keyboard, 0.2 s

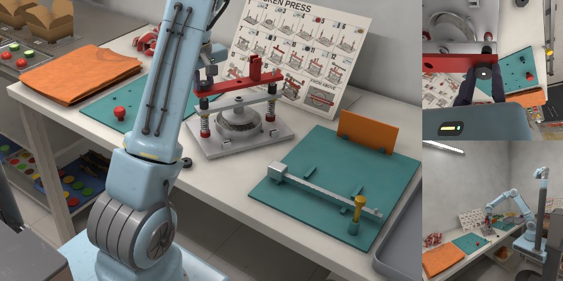R -41 550 992, 0 100 1, -82 1 -57, 29. Base. Camera 1580, -1 59 81, 100 2 0

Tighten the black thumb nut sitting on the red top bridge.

> a2 w6 e24 x28
